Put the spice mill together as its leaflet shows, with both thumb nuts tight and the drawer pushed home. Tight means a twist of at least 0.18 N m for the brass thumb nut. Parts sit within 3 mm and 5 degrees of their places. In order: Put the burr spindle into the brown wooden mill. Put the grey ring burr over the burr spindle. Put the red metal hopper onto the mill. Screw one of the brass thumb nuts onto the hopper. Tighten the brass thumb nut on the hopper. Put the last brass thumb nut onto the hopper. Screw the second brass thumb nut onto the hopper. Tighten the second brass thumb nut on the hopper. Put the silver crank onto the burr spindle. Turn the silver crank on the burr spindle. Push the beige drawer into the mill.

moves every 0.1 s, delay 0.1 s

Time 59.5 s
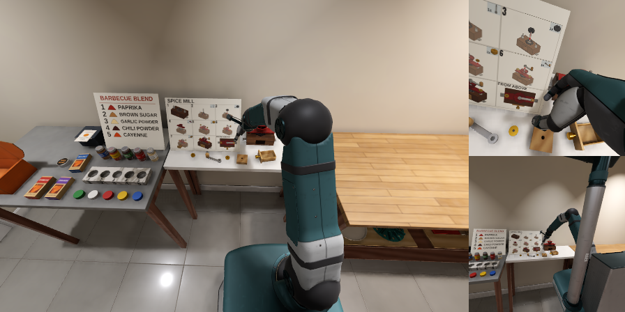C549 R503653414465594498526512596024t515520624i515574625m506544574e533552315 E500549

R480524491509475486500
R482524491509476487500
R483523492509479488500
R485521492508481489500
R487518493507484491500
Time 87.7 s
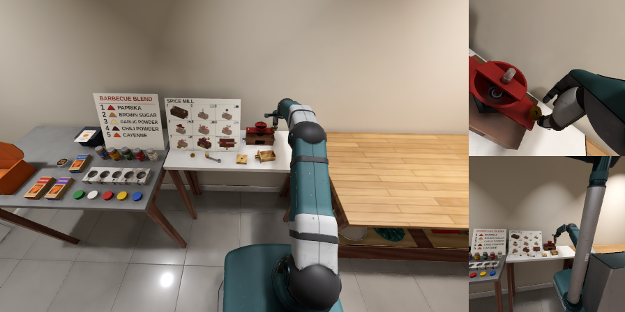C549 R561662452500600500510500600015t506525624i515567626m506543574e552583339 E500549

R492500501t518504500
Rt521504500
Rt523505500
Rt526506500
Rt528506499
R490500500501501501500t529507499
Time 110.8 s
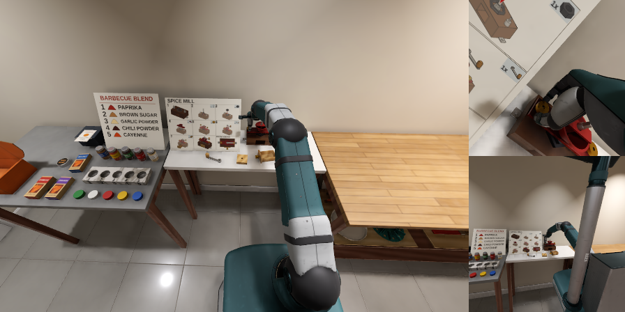C549 R524662449494600500499500600014t515526624i515567625m507543574e539578337 E500549

R511499513500500499500
R502501513
R491500504500500501500
R482499499500500502500
R478499502500500502500t504501500
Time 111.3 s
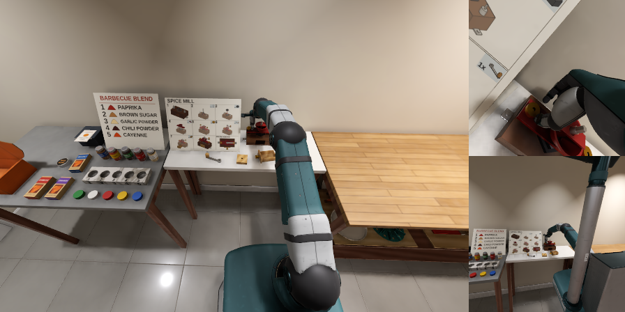C549 R525662452494600500499500600016t510525624i515567625m507543574e538583339 E500549

R480500496501500502500t508504500
R487501479t511510500
R500500473t509512499
R512499485500500499500t502504500
R519500498499500498500t498500500
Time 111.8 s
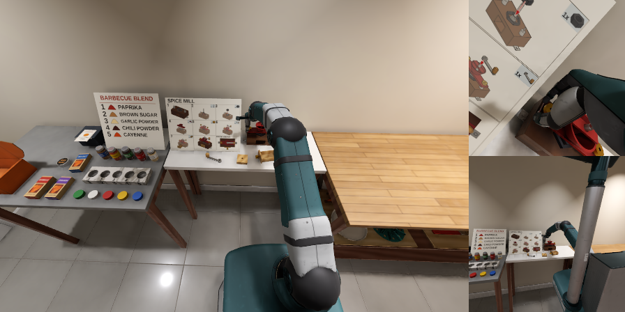C549 R520662446492600501499499600014t517527624i515568626m507543574e537576336 E500549

R524501498499501498500t497498500
R523500503499501498500i499492499
R514499521i500489498
R500500527i500492498
R488502514500500501500i500499500
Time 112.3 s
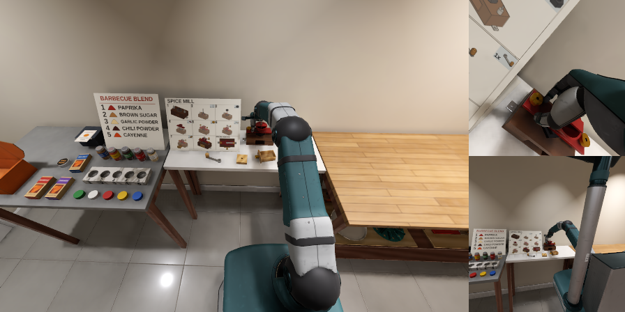C549 R528661449495600500500500600014t516526624i515567625m507543574e539578338 E500549

R482500501501500502500i500502501
R478499502501500502500
R480500497500500502500t508504500
R486501479t511510500
R499500473t509512499
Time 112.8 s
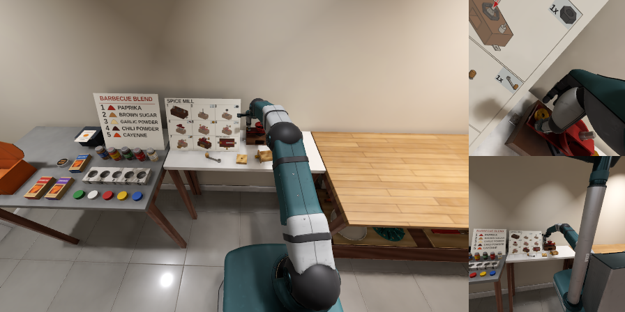C549 R520662451493600500499500600019t513521625i515567626m507543574e537579337 E500549

R513498485500500499500t502504500
R519500498500500498500t498500500
R525501498499501498500t497498500
R523500502499501498500i499493498
R514500520i500489498
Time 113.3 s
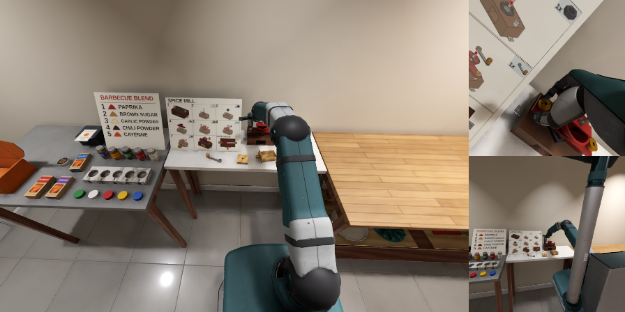C549 R526662445495600500500500600017t516527624i515574627m507543574e539575335 E500549

R500501528500500500500
R489502514500500501500i500499500
R482499501501500502500i500502500
R478498501501500502500
R480500497500500502500t508504500
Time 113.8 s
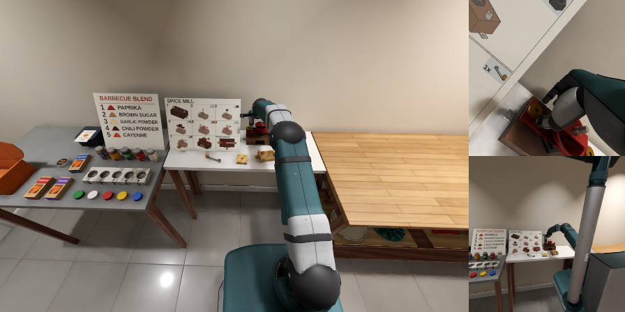C549 R524662452494600500500500600016t509523624i515566625m507543574e538583340 E500549

R486501479t511510500
R499500473t509512499
R513498485501500499500t502504500
R519500498500500498500t498500500
R524501498499501498500t497498500i499496500
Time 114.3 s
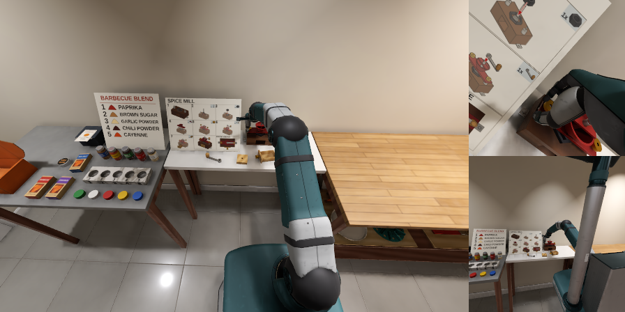C549 R522662446493600501499499600014t518528624i516572626m507543574e538575336 E500549

R523500503499501498500i499493500
R515499523i499489499
R503500531i500492499
R494502519500500500500i500499499
R492500503501500501500i500501500
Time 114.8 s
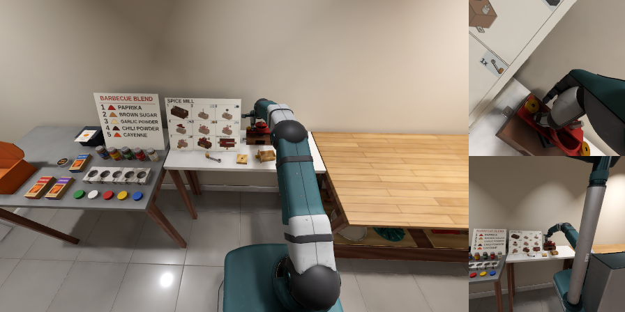C549 R527662453495600499500501600014t514526624i515565625m507543574e539585340 E500549

R493498497i500502500
R493499498t505501500
R492499499t508500501
R492499499500500501500t510500501
R492499499t513499501
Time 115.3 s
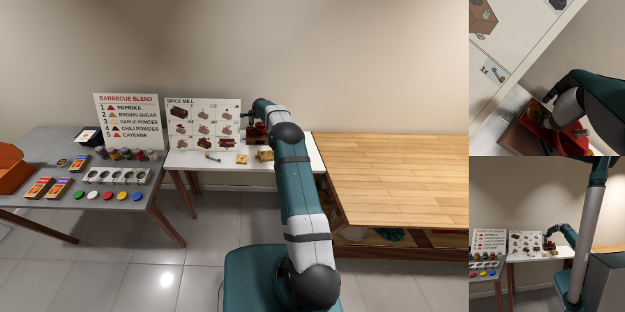C549 R524662453494600500499500600013t506527624i515567625m507543574e538584340 E500549

R492500499t517500501
R491499499t520500501
R488499500500500501500t522500501
R484499502t525501501
R484499492500501502500t527503501
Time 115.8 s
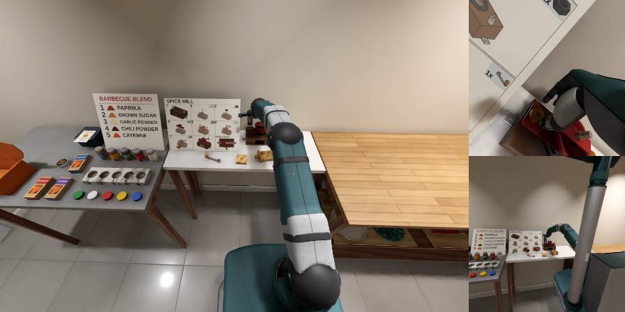C549 R522662453494600500499500600017t500523623i515567625m507543574e536585340 E500549

R486500473t531507501
R494499470t534511500
R514500485500501499500t503505499
R526500499500501498500t490500500
R527501498499501498500t487498501
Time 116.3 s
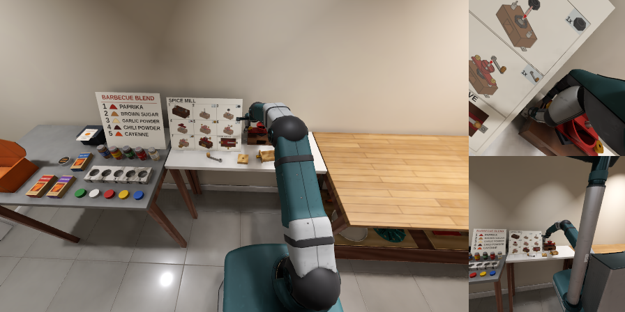C549 R521662446493600501499499600012t527529624i517567625m507543574e537575336 E500549

R527500505499502498500i498500500
R526500525t496499500
R521501532i495494499
R501501518
R487499502501500500500
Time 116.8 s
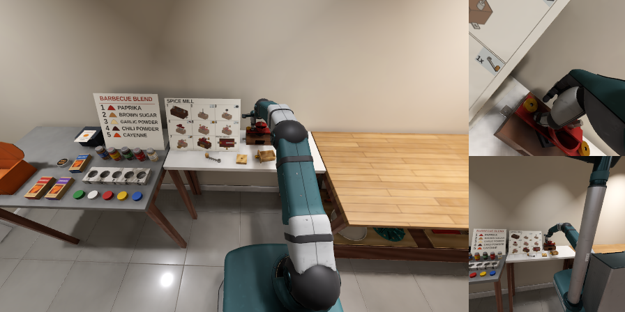C549 R527662453495600499500501600014t516527624i515568626m507543574e538585340 E500549

R489498497501499501500
R492499498
R491499499t506498501
R491499498t509498501
R492499499t513498502
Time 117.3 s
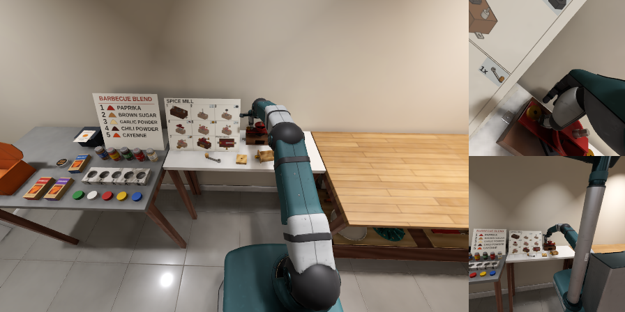C549 R524662453494600500499500600013t506528623i515567626m507543574e538584340 E500549

R492499499500500501500t517498502
R491500500t519501501
R489500501t522503500
R486500503500501502500t524505500
R487500498t527509500
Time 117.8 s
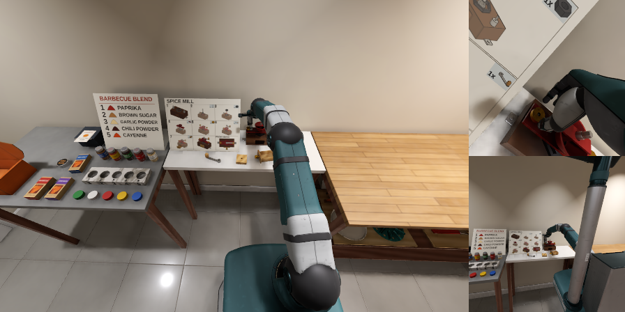C549 R522662453494600500499500600021t502519624i515567626m507543574e536585340 E500549

R491500488t530512500
R497500484500500500500t533515499
R513500490500501499500t503507499
R518500497t489499501
R510500500t487496501
